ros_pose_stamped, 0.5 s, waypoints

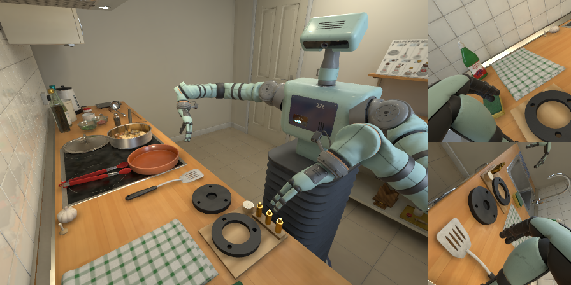R 474 -349 1072, 30 -5 -95, 17 99 0, 81, tips 13 -10 103, 18 89 104, 3 90 105. L 468 191 1096, 5 -36 -93, -100 0 -6, 81, tips 13 10 103, 18 -89 104, 3 -89 105. Base. Camera 839 404 1437, -52 -74 -44, -82 58 -1
right_pose: {position: {x: 0.4742, y: -0.3490, z: 1.0723}, orientation: {x: 0.083, y: 0.984, z: -0.014, w: 0.154}}
right_gripper: {position: 0.0806}
right_thumb: {thumb_x: 0.0127, thumb_y: -0.0104, thumb_z: 0.1033}
right_index: {index_x: 0.0178, index_y: 0.0890, index_z: 0.1043}
right_middle: {middle_x: 0.0034, middle_y: 0.0897, middle_z: 0.1053}
left_pose: {position: {x: 0.4680, y: 0.1909, z: 1.0956}, orientation: {x: 0.691, y: -0.699, z: 0.149, w: 0.109}}
left_gripper: {position: 0.0806}
left_thumb: {thumb_x: 0.0127, thumb_y: 0.0103, thumb_z: 0.1033}
left_index: {index_x: 0.0178, index_y: -0.0890, index_z: 0.1043}
left_middle: {middle_x: 0.0034, middle_y: -0.0895, middle_z: 0.1053}
base: {forward: 0.0000, left: 0.0000, turn_left: 0.000}

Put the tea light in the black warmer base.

right_pose: {position: {x: 0.4739, y: -0.3499, z: 1.0724}, orientation: {x: 0.083, y: 0.984, z: -0.013, w: 0.154}}
right_thumb: {thumb_x: 0.0126, thumb_y: -0.0103, thumb_z: 0.1033}
right_middle: {middle_x: 0.0034, middle_y: 0.0896, middle_z: 0.1053}
left_pose: {position: {x: 0.4434, y: 0.0528, z: 1.0684}, orientation: {x: 0.433, y: -0.901, z: 0.013, w: -0.036}}
base: {forward: 0.0000, left: -0.0001, turn_left: 0.000}
